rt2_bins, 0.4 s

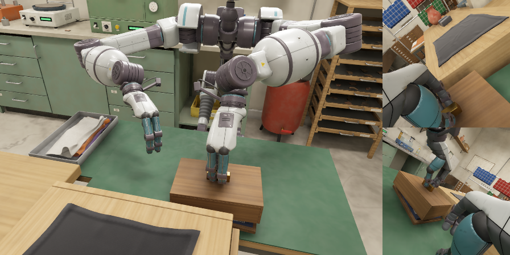R 844 -188 88, 33 20 -92, 79 48 39, 40, tips 21 28 153, 30 88 155, 6 88 155. L 965 23 114, 5 4 -100, -100 6 -5, 9, tips 24 -42 153, 33 -71 155, 7 -71 154. Camera 1501 22 576, -84 -11 -53, -15 99 3

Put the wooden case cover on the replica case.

0 128 128 128 128 128 128 170 128 128 128 128 128 128 128 128 128 128 129 127 126 128 120 255 128 128 128 128 128 128 128 128 128
